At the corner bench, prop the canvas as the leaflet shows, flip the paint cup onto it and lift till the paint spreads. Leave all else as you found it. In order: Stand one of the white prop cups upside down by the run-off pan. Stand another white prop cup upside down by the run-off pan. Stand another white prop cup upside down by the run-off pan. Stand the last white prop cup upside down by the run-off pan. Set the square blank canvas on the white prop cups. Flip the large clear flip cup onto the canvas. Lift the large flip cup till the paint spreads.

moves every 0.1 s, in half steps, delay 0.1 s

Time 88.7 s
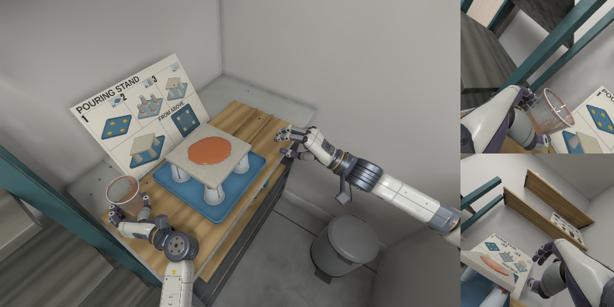C550 R539615355422542545463409521034t515522624i524571626m506572625r490540566l479539559e655633288 L427644325457512590590500543067t514496624i521413625m504415625r488419622l472418609e474654213

Lt500509500i500489500m500487500r500487500l500485497
Lt501516499i500485500m500480500r500477500l500479493
Lt501513499m500484500
Lt501506499l500492496
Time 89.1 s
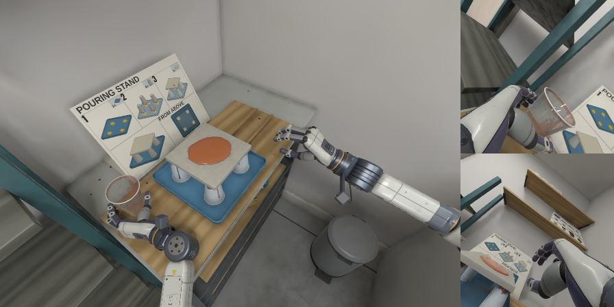C550 R539615355422542545463409521034t515522624i524571626m506572625r490540566l479539559e655633288 L427644325457512590590500543096t515511623i521397625m504396626r488397622l472398604e474654213

Li500498499
Lr499499500
hold
hold
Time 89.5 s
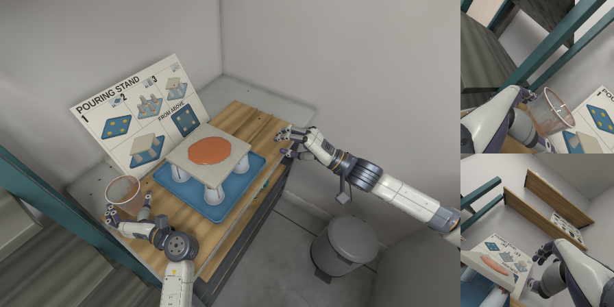C550 R539615355422542545463409521034t515522624i524571626m506572625r490540566l479539559e655633288 L427644325457512590590500543096t515511623i521399626m504394626r487394622l472396603e474654213

L502500499
hold
hold
hold
